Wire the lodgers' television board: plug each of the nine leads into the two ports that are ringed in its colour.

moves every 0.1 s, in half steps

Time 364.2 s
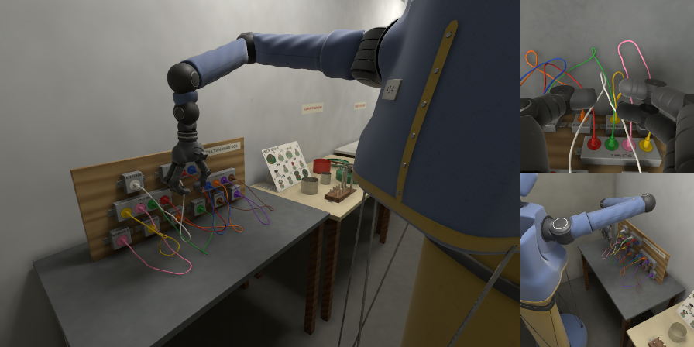C519 R439582454494600505434499425022t500477659i515522660m485521660e489460539

R557522489
R528528494
R512520497
hold
hold
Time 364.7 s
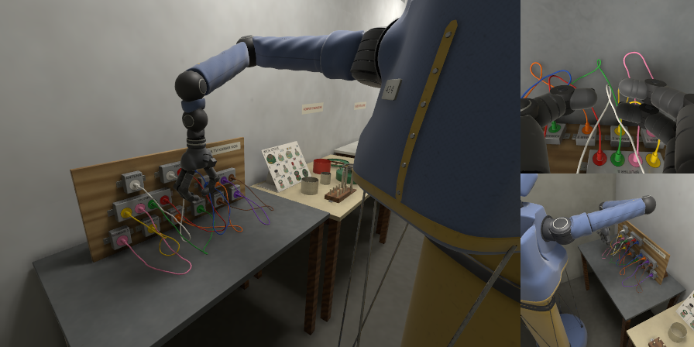C519 R446588453496600504434500425022t500477659i515522660m485521660e490462540

hold
hold
hold
hold
hold
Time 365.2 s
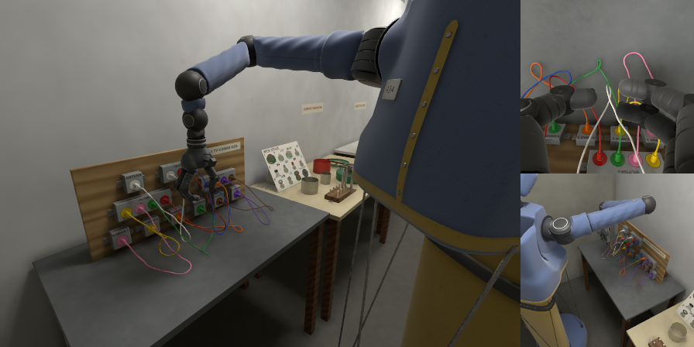C519 R447588453496600504434500425022t500477659i515522660m485521660e490462540

hold
hold
hold
hold
hold
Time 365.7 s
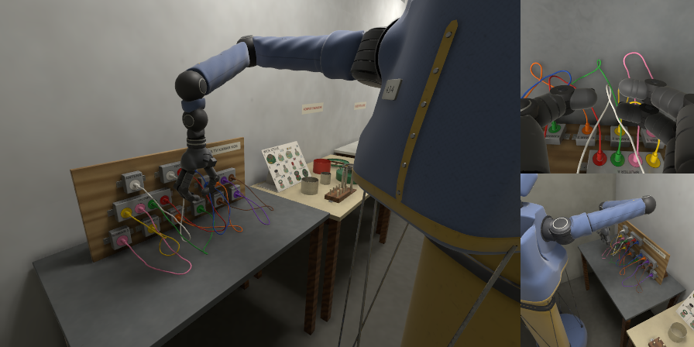C519 R447588453496600504434500425022t500477659i515522660m485521660e490462540

done
